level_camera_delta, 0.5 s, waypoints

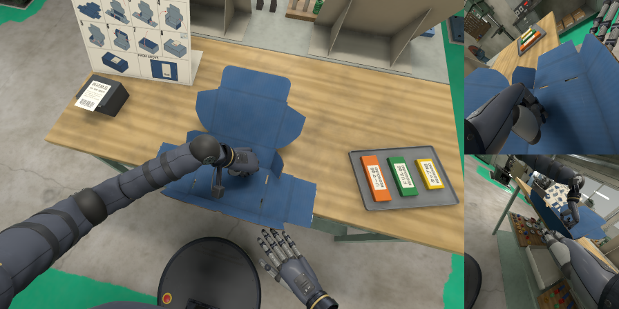R 129 698 -55, -16 96 24, -52 -29 80, 30, tips 55 104 74, 27 143 97, 4 154 102, -19 145 97, -40 123 85. L 35 663 209, -1 100 0, -99 -1 -13, 0, tips 21 -44 81, 18 -42 122, 6 -44 74, -10 -40 66, -22 -39 60. Base. Camera 1527, -1 92 39, 100 1 0

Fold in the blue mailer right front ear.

R508501498497499498499t500500500i500500500m500500500r500500500l501500500 L495514498499499502500t501500500i500498501m500500500r500500500l500500501 B500500499
